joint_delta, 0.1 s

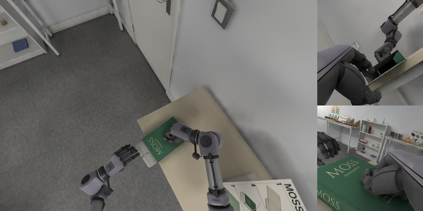R joints -18 -5 115 51 -73 -42, 334 -66 21, -6 51 -86, 73 61 31, 0, tips 34 66 102, 22 42 64, 5 40 64, -11 37 59, -27 37 54. L joints -23 7 72 -60 75 45, 277 101 5, 41 -75 -52, -25 46 -85, 40, tips 15 -19 124, 23 -74 126, 5 -74 125, -13 -75 122, -34 -75 110. Torso joints 504. Base. Head -8 69. Camera 216 -8 792, 36 -5 -93, -14 -99 0

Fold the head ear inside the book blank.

R501502488505502497500t497498502i500500500m500500500r500500500l500500500 L502497502495496503495t500496500i499504500m500504500r500504500l501502500 B500500500
